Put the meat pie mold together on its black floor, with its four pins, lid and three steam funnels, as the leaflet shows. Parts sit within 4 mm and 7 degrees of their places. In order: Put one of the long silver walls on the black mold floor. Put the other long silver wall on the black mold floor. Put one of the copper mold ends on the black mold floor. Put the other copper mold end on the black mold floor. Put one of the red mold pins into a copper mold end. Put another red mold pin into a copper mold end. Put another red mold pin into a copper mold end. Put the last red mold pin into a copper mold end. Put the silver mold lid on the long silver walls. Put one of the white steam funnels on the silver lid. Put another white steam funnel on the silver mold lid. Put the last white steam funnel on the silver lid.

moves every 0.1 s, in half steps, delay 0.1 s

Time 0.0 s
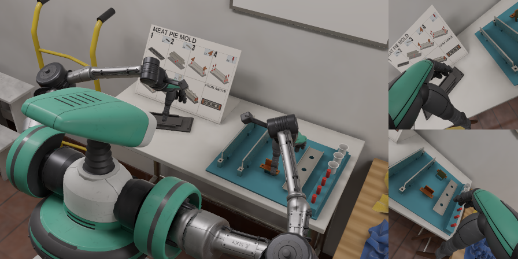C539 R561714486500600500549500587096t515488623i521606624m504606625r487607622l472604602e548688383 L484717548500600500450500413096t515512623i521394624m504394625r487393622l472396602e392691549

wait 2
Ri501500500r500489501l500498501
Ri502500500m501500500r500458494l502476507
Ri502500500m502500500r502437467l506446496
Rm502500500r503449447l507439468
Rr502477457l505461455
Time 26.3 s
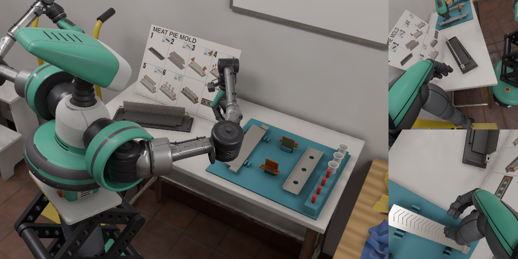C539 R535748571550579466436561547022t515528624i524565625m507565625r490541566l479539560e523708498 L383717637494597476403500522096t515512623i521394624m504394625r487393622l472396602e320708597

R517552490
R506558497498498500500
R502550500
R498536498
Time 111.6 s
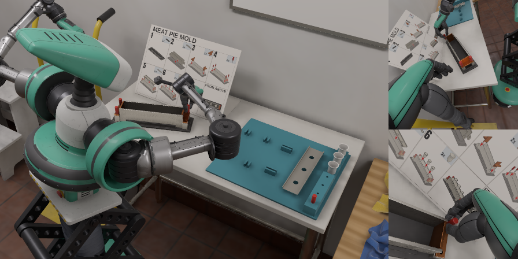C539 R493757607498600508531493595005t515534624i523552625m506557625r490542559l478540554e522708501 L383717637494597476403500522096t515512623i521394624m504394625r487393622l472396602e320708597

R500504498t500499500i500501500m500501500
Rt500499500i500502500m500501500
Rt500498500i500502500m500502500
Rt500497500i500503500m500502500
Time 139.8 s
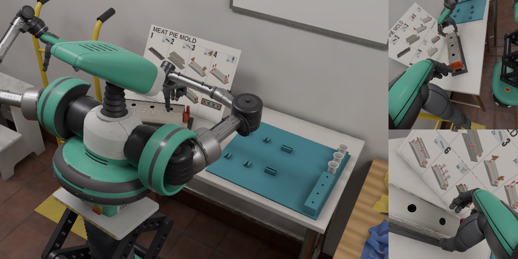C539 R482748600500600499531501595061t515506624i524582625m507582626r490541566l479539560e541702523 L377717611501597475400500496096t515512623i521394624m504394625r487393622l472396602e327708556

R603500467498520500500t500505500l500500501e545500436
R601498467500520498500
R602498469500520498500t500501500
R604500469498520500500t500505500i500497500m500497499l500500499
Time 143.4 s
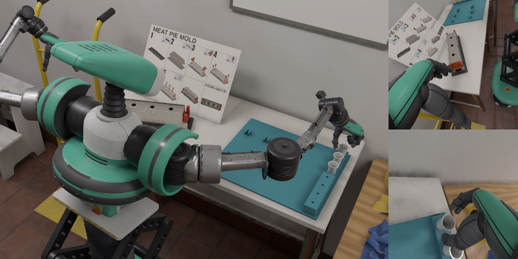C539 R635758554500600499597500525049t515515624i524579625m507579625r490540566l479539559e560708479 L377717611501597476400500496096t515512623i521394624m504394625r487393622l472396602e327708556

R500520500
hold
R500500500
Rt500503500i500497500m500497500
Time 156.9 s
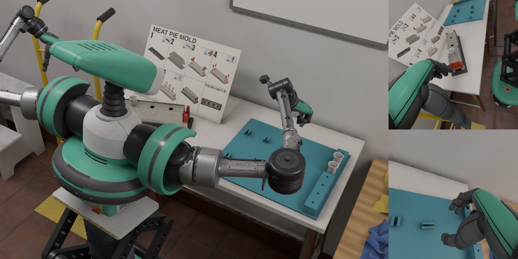C539 R589740557500600500586500550049t515515625i524579626m506578626r490540566l479539559e559701459 L377717611501597475400500496096t515512623i521394624m504394625r487393622l472396602e326707556

R599500465500520498500
R597500465502522500500
R597498465502522500500
R588504470500518498500
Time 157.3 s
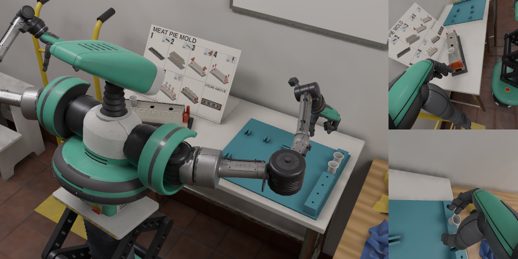C539 R611740549500600500593500536049t515515625i524579626m506578626r490540566l479539559e559702460 L377717611501597476400500496096t515512623i521394624m504394625r487393622l472396602e326707556

R572516476500514498500e504496518
R547534484500510498500
R523550492
R508554497500502498500
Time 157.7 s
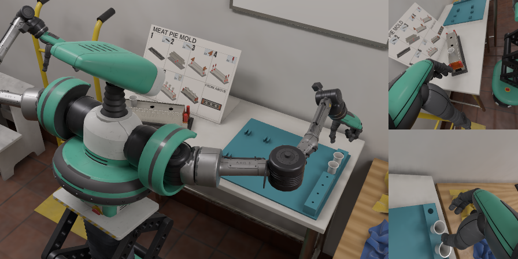C539 R627743543500600500597500526049t515515625i524579626m506578626r490540566l479539559e560702463 L377717611501597476400500496096t515512623i521394624m504394625r487393622l472396602e327708556

R502550500
R498534500
R498516500
hold
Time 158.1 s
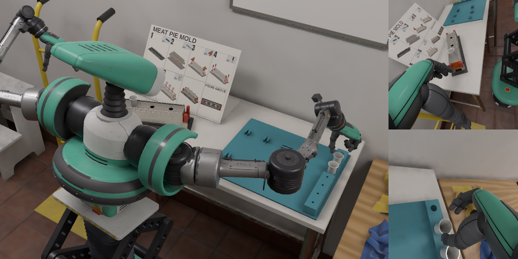C539 R628754543500600500597500525049t515515625i524579626m506578626r490540566l479539559e560705463 L377717611501597476400500496096t515512623i521394624m504394625r487393622l472396602e327708556

hold
hold
hold
R500518498
R498538496
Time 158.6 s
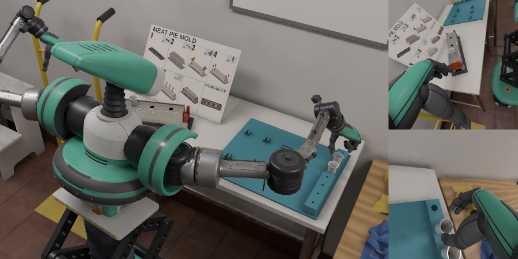C539 R628754543501600500597499525049t515515625i524579626m506578626r490540566l479539559e560705463 L377717611501597476400500496096t515512623i521394624m504394625r487393622l472396602e327708556

R498544496
R500538500
R500522500
R500506500
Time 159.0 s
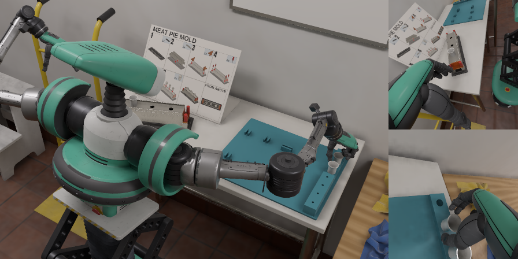C539 R628763543500600500597500525049t515515625i524579626m506578626r490540566l479539559e560707463 L377717611501597476400500496096t515512623i521394624m504394625r487393622l472396602e327708556

hold
Rt500504500i500497500m500496500
Rt500506500i500495500m500494500
Rt500506500i500495500
Rt500505500i500494500m500494500
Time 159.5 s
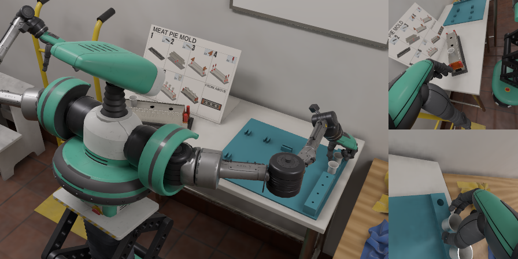C539 R628764543500600500597500525043t515518625i524576626m506575626r490540566l479539559e560707463 L377717611501597476400500496096t515512623i521394624m504394625r487393622l472396602e327708556

Rt500505500i500494500m500494500
Rt500505500i500494500m500494500
Rt500505500i500494500m500494500
Rt500506500i500494500m500494500
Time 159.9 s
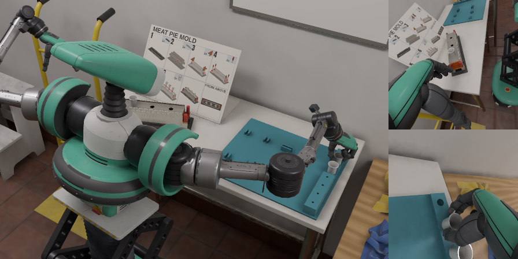C539 R628764543500600500597500525028t515524625i524568626m506567626r490540566l479539559e560707463 L377717611501597476400500496096t515512623i521394624m504394625r487393622l472396602e327708556

Rt500501500i500494500m500494500
Ri500494500m500497500
Ri500494500m500499499
Ri500494500
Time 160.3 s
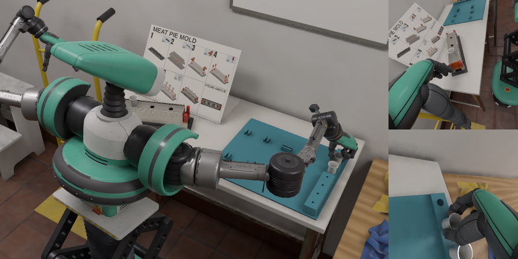C539 R628763543500600500597500525022t515524625i524561626m506563626r490540566l479539559e560707463 L377717611501597476400500496096t515512623i521394624m504394625r487393622l472396602e327708556

Rt500505499i500499499m500498499
Rt501510498i499498499m500495499r500500499l500500499
Rt501512497i499498498m500495498r500500497l501500497
R500494500t501510498i499496499m500495498
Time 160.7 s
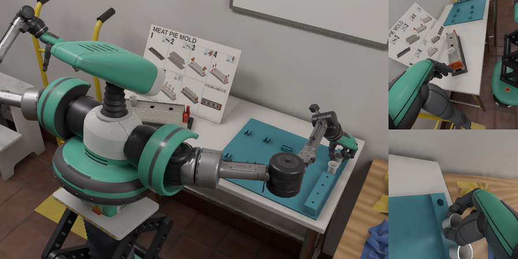C539 R628763543500600500597500525020t515526625i524559625m506562626r490540566l478539559e560707463 L377717611501597476400500496096t515512623i521394624m504394625r487393622l472396602e327708556

R500484500m500494498r500500497l501501497
R498466500r500500497l501501498
R496448500l500500498
R492430503500498500500r500500497l500500498e497478494
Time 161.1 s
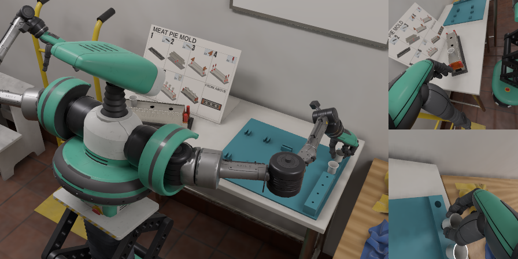C539 R628760543500600500597500525019t515527625i524559625m507562626r490540562l479540556e560706463 L377717611501597475400500496096t515512623i521394624m504394625r487393622l472396602e327708556

R482422506500496500500e500474498
R471424511500494500500
R459436516500490500500r500501498l500501499
R448450521500488502500
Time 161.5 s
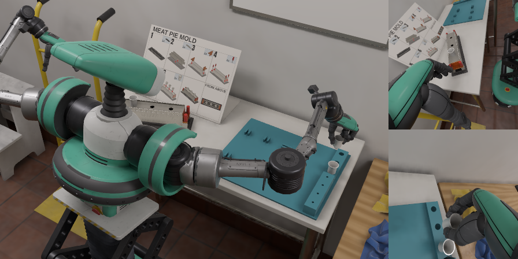C539 R623743544501600500596499528019t515526625i524559625m507562626r490540559l479540554e560702462 L377717611501597475400500496096t515512623i521394624m504394625r487393622l472396602e327708556

R436464524500486502500
R422476529500482500500r500501499l500501499
R413486534500480500500
R407494536500478502500
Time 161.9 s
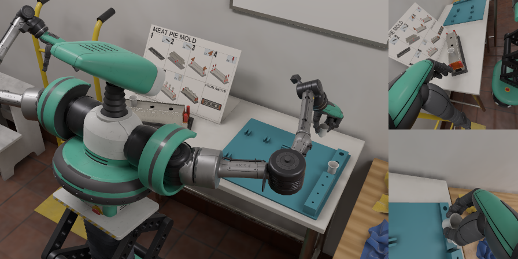C539 R608736550501600501592499540019t515526625i524559625m507562626r490541558l478541552e559701459 L377717611501597475400500496096t515512623i521394624m504394625r487393622l472396602e327708556

R403498537500478502500e500494500
R401500539500478500500e501492506
R401500539500476500500e501492512
R401500539500476502500
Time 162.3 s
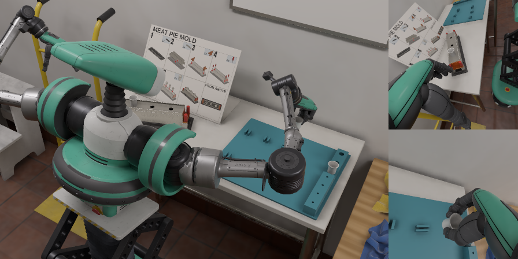C539 R587735558501600501584499554019t515526625i524559625m507562626r490542558l478541552e559700459 L377717611501597475400500496096t515512623i521394624m504394625r487393622l472396602e327708556

R401500537500478502500
R401500537498478502500
R401498539500476502500
R401500539500476500500
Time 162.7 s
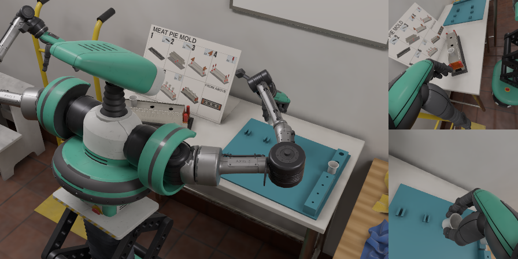C539 R567735565501600500575499566019t515526625i524559625m507562626r490542558l478541552e560699464 L377717611501597475400500496096t515512623i521394624m504394625r487393622l472396602e326707556

R401500537500478500500e502488542
R401498539500478502500e500484546
R401498539500476502500e497486554
R401498539500478500500e495488559
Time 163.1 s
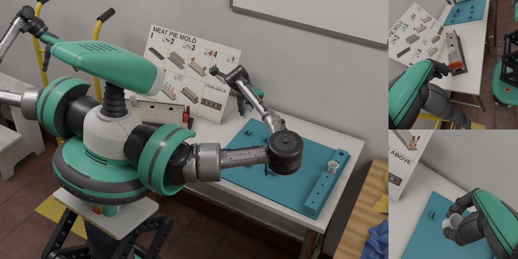C539 R543735575500600501560500580019t515526625i524559625m507562626r490542558l478541552e560697474 L377717611501597476400500496096t515512623i521394624m504394625r487393622l472396602e327707556

R399500537500478500500e491488563
R399500537500478502500
R401500537500476502500
R401500539502476500500
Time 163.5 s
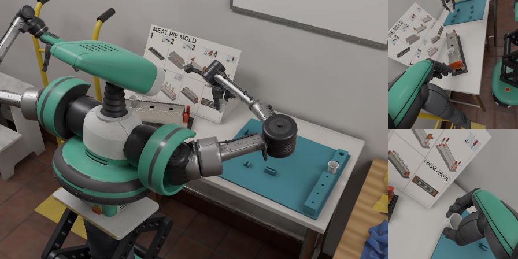C539 R521735583500600500546500589019t515526625i524559625m507562626r490542558l478541552e558694488 L377717611501597476400500496096t515512623i521394624m504394625r487393622l472396602e327708556

R401500537502478500500e474490571
R401498537500478502500e468486571
R401498537500478502500t500509498i500497499m499493497r499501500
R399500537502476500500
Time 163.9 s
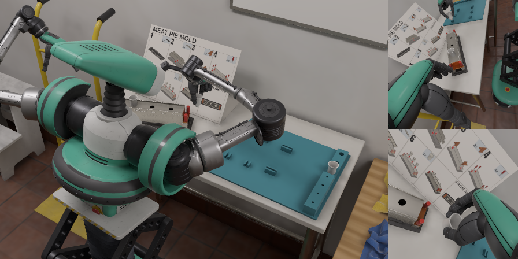C539 R499735591500600500530500595019t515526625i524559625m507562626r490542558l478541552e553692503 L377717611501597476400500496096t515512623i521394624m504394625r487393622l472396602e327707556

R401498537502476500500
R401498537500478502500e451494565
R401500537500478502500e445494563
R403500537502478500500e443498559
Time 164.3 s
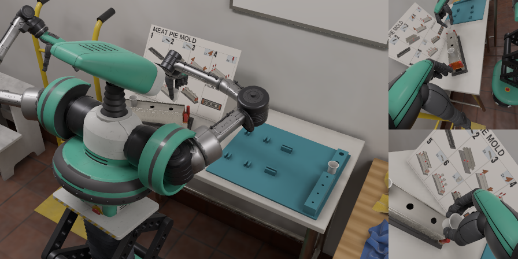C539 R478735599499600500513500599019t515526625i524558625m506562626r490542558l478541552e543692519 L377717611501597476400500496096t515512623i521394624m504394625r487393622l472396602e327708556

R409504534502480500500e444504553
R432520526502484500500e459510538
R459536516502490502500e478518522
R484542505e491518511
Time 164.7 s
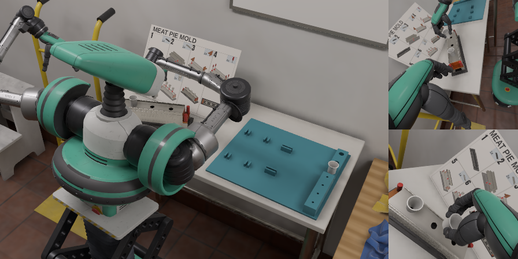C539 R460738606500600500500500600019t515526625i524558625m506562626r490542558l478541552e531692530 L377717611501597475400500496096t515512623i521394624m504394625r487393622l472396602e327708556

R498538500
R502522500
R500508500
hold
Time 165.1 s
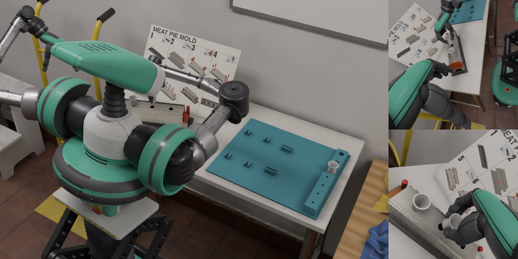C539 R459745606499600501499499600019t515526625i524558625m506562626r490542558l478541552e530695532 L377717611501597476400500496096t515512623i521394624m504394625r487393622l472396602e327707556

hold
R500504498502500498500
R500508498502500496500
R498508498502500496500
R498506498
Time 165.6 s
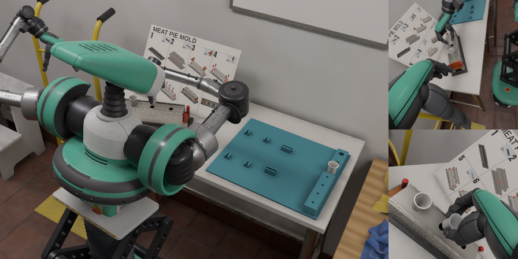C539 R459746606500600502499498600019t515526625i524558625m506562626r490542558l478541552e530695532 L377717611501597476400500496096t515512623i521394624m504394625r487393622l472396602e327707556

R498508498502500498500
R500508498
R500508500
R500510500
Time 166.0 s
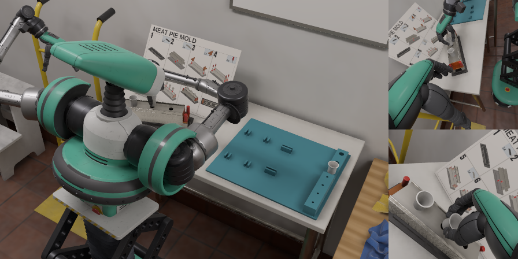C539 R459748606502600503499497600019t515526625i524558625m506562626r490542558l478541552e530696532 L377717611501597475400500496096t515512623i521394624m504394625r487393622l472396602e327707556

R500510500
R500508500
R500508500
R500508500
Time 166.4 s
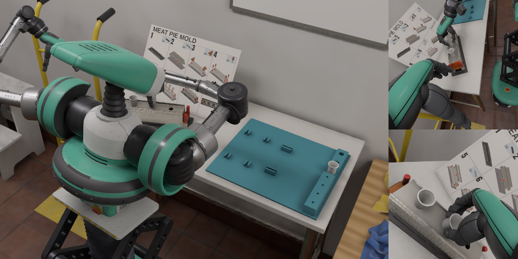C539 R459750606502600503499497600019t515526625i524558625m506562626r490542558l478541552e530697532 L377717611501597476400500496096t515512623i521394624m504394625r487393622l472396602e327707556

R500506500
hold
hold
Rt500507499i499498500m500495498
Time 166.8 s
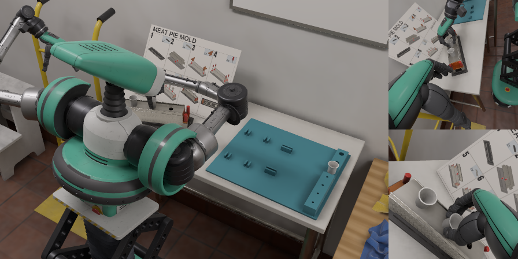C539 R459751606502600503499497600019t515526625i524558625m506562626r490542558l478541552e530698532 L377717611501597476400500496096t515512623i521394624m504394625r487393622l472396602e327707556

Rt500502500i500499500m500498500
Rt500499500i500501500m500501500
Rt500499500m500501500
Rt500498500i500502500m500502500
Rt500498500i500503500m500503500
Rt500495500i500508500m500506500r500499501l500499501
Rt500493500i500513500m500509500r500500503l501498503
Rt500495500r500500504l500499502
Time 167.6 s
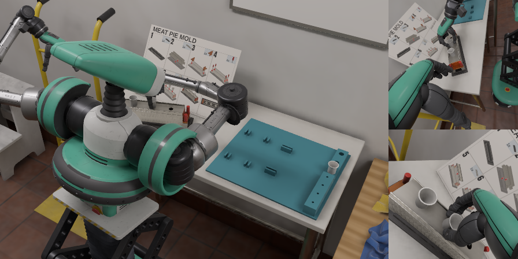C539 R459751606502600503499497600027t515523625i524563626m506566626r490542558l478541552e530698532 L377717611501597475400500496096t515512623i521394624m504394625r487393622l472396602e327707556

Rt500496500r500500504l501498503
Rt500497499m500501499r500500503l501498503
hold
R500496498r500500502
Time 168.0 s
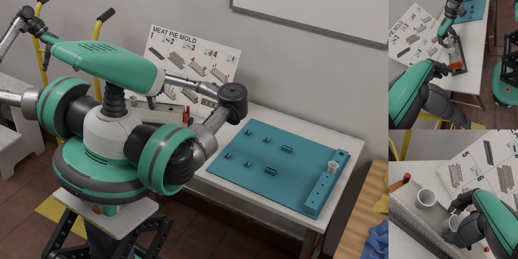C539 R459751606502600503499497600038t515520625i524573626m506573626r490542562l479538556e530698532 L377717611501597475400500496096t515512623i521394624m504394625r487393622l472396602e327707556

R500474498l500500501
R504452498t500495500i499503499m500504500
R523446490500504500500i499505500m500506501r500499501l500501501
R546454478500510500500t500498500m500505500e530474471
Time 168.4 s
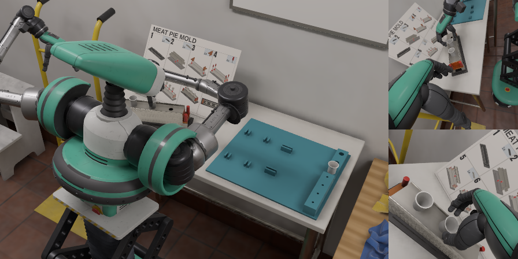C539 R459746606502600503499497600042t515517624i524574625m506574625r490542564l479538558e530696532 L377717611501597475400500496096t515512623i521394624m504394625r487393622l472396602e327707556

R571472466500516502500r500499501l500501501e548478454
R591488458500520502500t500500501r500499501
R598498455498522500500l500500501
R598500455498522500500
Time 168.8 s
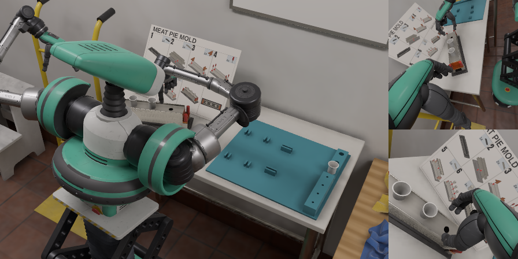C539 R473740599501600503510497599049t515515624i523578626m506579625r490540565l478539559e540692522 L377717611501597475400500496096t515512623i521394624m504394625r487393622l472396602e327708556

R598500455498522500500
R598500453498522500500e545500424
R598500453498522500500e541500420
R598500455498522500500e535504421
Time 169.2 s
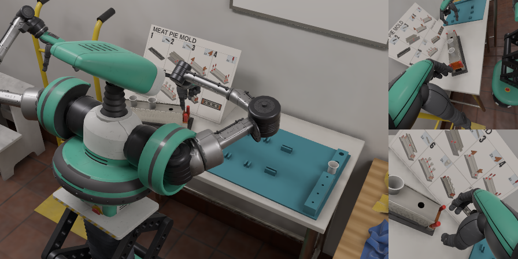C539 R494739589501600502526497597049t515515625i523578626m506579625r490540566l478539559e551693506 L377717611501597475400500496096t515512623i521394624m504394625r487393622l472396602e327707556

R598502455498520500500e531508417
R598500455500520500500
R598500453500522498500
R598500453498522498500
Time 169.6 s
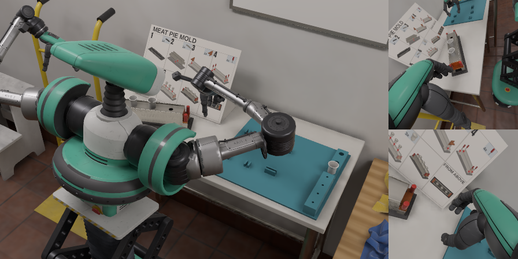C539 R513740581501600502539498592049t515515625i523578626m506579625r490540566l478539559e558695488 L377717611501597475400500496096t515512623i521394624m504394625r487393622l472396602e326707556

R596498455498522500500
R598500455498522500500
R598500453498522500500e498506432
R598500453500522500500e494504434
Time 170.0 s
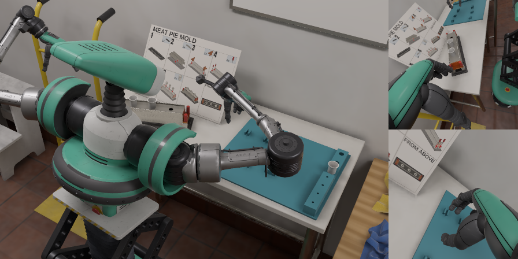C539 R537740570501600501556498583049t515515625i523578626m506579625r490540566l478539559e560699471 L377717611501597475400500496096t515512623i521394624m504394625r487393622l472396602e326707556

R596498455500522500500
R596498455500522500500
R596500453498522500500
R598500453498522500500
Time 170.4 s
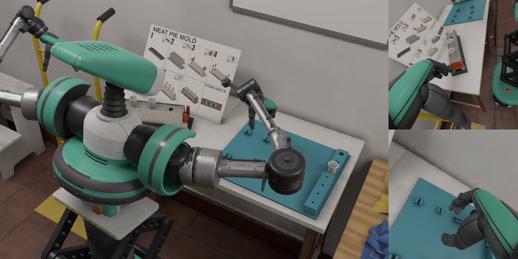C539 R558739560501600501569499573049t515515625i523578626m506579625r490540566l478539559e559700457 L377717611501597475400500496096t515512623i521394624m504394625r487393622l472396602e327708556

R598498455500522500500
R598500455500522498500
R596500453500522498500
R596498453500520500500
